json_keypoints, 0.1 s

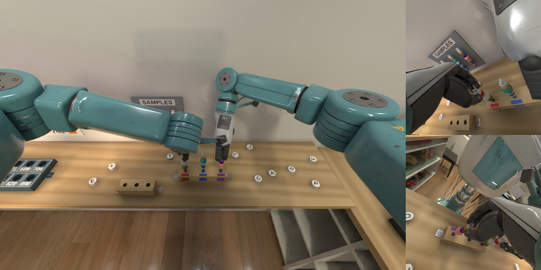R 457 -65 141, 0 0 -100, -96 28 0, 13, tips 15 33 125, 24 60 125, 6 62 125. L 453 64 142, 0 0 -100, -92 -40 0, 14, tips 15 -32 124, 24 -61 125, 6 -61 125. Base. Head 0 45. Camera 135 0 549, 71 0 -71, 0 -100 0
{"right": {"points": [457.6, -64.9, 261.3, 473.2, -69.4, 141.2, 441.7, -60.1, 141.3], "thumb": [14.9, 32.8, 124.5], "index": [23.8, 59.8, 125.5], "middle": [6.5, 61.7, 124.9]}, "left": {"points": [452.5, 63.2, 262.1, 437.4, 57.0, 142.0, 468.4, 70.4, 142.2], "thumb": [15.5, -32.3, 124.2], "index": [24.2, -61.2, 125.4], "middle": [6.2, -61.0, 124.8]}, "base": [0.0, 0.0, 0.000], "head": [0.000, 0.785]}

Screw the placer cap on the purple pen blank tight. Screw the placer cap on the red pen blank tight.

{"right": {"points": [457.4, -63.4, 261.4, 469.8, -68.8, 141.4, 444.8, -57.9, 141.4], "thumb": [14.8, 35.6, 124.4], "index": [23.2, 57.5, 125.1], "middle": [6.5, 59.7, 124.8]}, "left": {"points": [454.0, 65.0, 261.1, 440.6, 61.2, 141.0, 468.3, 69.4, 141.1], "thumb": [15.4, -34.5, 124.2], "index": [24.1, -58.6, 125.3], "middle": [6.2, -59.0, 124.7]}, "base": [-0.1, 0.0, 0.000]}
